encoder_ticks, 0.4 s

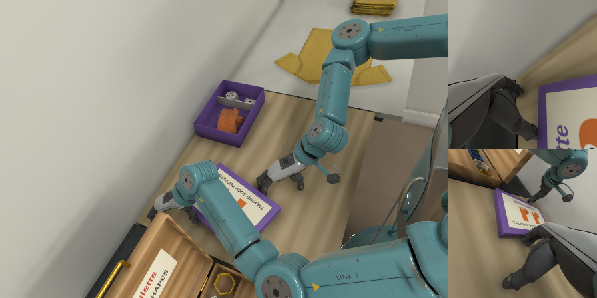R joints 88 5 -103 104 36 -71 82, 435 102 798, 0 1 -100, 86 51 1, 84, tips 15 -3 124, 21 96 125, 4 96 125. L joints 61 27 -42 75 14 -84 48, 657 310 798, -7 15 -99, -91 -41 0, 84, tips 15 2 125, 21 -96 126, 4 -96 125. Torso joints 226. Base. Camera 266 492 1544, 41 -47 -78, -86 -49 -16
3052,2103,878,3237,2458,1240,2976,84,15,-3,124,21,96,125,4,96,125,2737,2359,1565,2900,2209,1097,2592,84,15,2,125,21,-96,126,4,-96,125,226,0,0,2048

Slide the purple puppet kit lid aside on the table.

3056,2106,857,3316,2445,1242,2961,84,15,-3,124,21,96,125,4,96,126,2724,2296,1576,2924,2202,1104,2667,84,15,3,125,21,-96,126,4,-97,125,225,0,0,2048
